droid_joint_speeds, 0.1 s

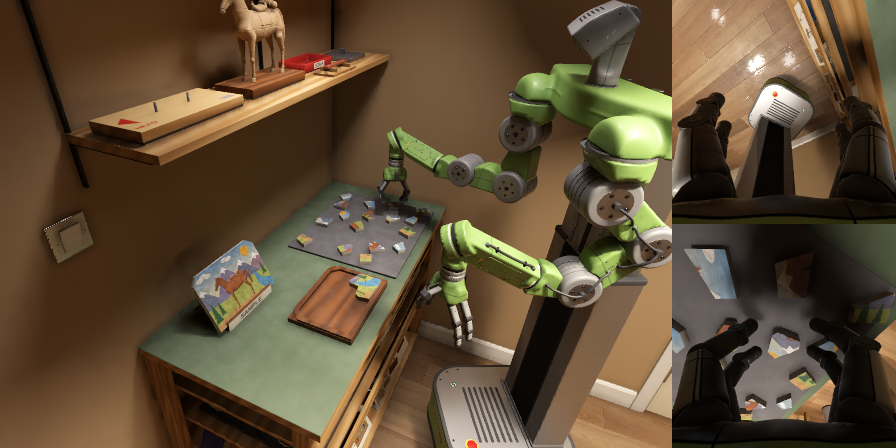R joints 49 -3 77 27 135 130 -95, 389 -536 881, 0 6 -100, -100 1 0, 57, tips 19 -36 147, 18 36 147, -18 36 147, -18 -36 147. L joints -3 -49 79 87 109 160 -128, 357 180 909, 0 0 -100, 49 -87 0, 126, tips 18 74 147, 18 -74 147, -18 -74 147, -18 74 147. Torso joints 704. Base. Camera 653 965 1680, -2 -85 -52, -100 1 1

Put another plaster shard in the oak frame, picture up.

[0.12, 0.17, -0.33, 0.01, 0.14, -0.30, -0.05, 0.55, 0.000, 0.000, 0.000, 0.000, 0.000, 0.000, 0.000, 0.000, 0.000, 0.000, 0.000, 0.000, 0.01, 0.00, 0.00, 0.00, 0.00, 0.00, -0.01, 0.00, 0.000, 0.000, 0.000, 0.000, 0.000, 0.000, 0.000, 0.000, 0.000, 0.000, 0.000, 0.000, 0.000, 0.000, 0.000, 0.00]
